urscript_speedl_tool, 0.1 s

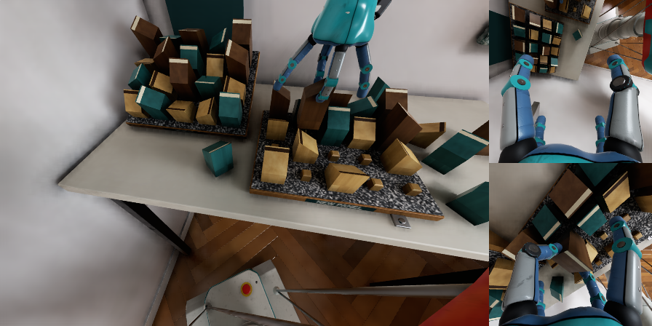R 141 146 304, 0 100 1, -17 1 -98, 38, tips 0 -25 122, 75 0 122, 0 26 122, -78 0 121. L -157 -233 260, 0 100 0, 76 0 -65, 126, tips 0 73 123, 73 0 123, 0 -73 123, -73 0 123. Base. Head -23 50. Camera 282, 0 77 64, 100 0 0

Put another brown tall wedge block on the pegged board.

speedl(in_tool([-0.009, -0.005, 0.025, 0.00, 0.00, 0.00]), a=5) # right
rq_move(209) # right
set_thumb([0.000, 0.000, 0.000]) # right
set_index([0.000, 0.000, 0.000]) # right
set_middle([0.000, 0.000, 0.000]) # right
set_ring([0.000, 0.000, 0.000]) # right
speedl(in_tool([0.000, 0.000, 0.000, 0.00, 0.00, 0.00]), a=5) # left
rq_move(0) # left
set_thumb([0.000, 0.000, 0.000]) # left
set_index([0.000, 0.000, 0.000]) # left
set_middle([0.000, 0.000, 0.000]) # left
set_ring([0.000, 0.000, 0.000]) # left
set_base([0.000, 0.000, 0.00])
set_head([0.00, 0.00])
